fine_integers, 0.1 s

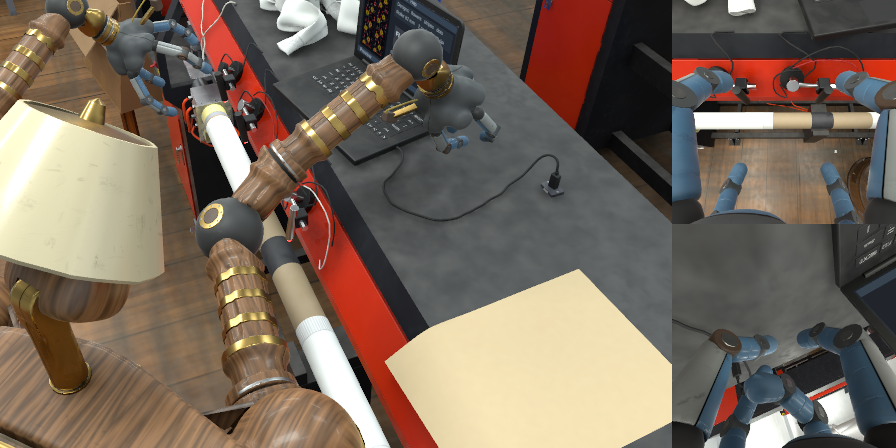R 887 -221 1466, 54 -26 -80, 78 -22 59, 0, tips 0 -25 179, 35 0 179, 0 -26 113, -34 0 179. L 894 447 1410, 50 -50 -71, -15 -85 50, 160, tips 0 90 179, 89 0 179, 0 -90 179, -89 0 179. Camera -247 -424 2295, 66 28 -70, 40 -92 1
88663,-22092,146575,20544,15026,3960,0,0,-2483,17909,3482,0,17920,-7,-2595,11299,-3448,-2,17902,89369,44670,141000,24887,-27,7258,15987,0,8974,17868,8912,31,17884,-7,-8973,17906,-8904,23,17876

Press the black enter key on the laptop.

90405,-17039,146758,20134,16732,4407,0,0,-2428,17902,3428,36,17925,-8,-2608,11297,-3470,23,17905,89354,44667,140954,24886,-34,7255,15994,0,8966,17871,8921,43,17886,-23,-9029,17900,-8940,14,17872
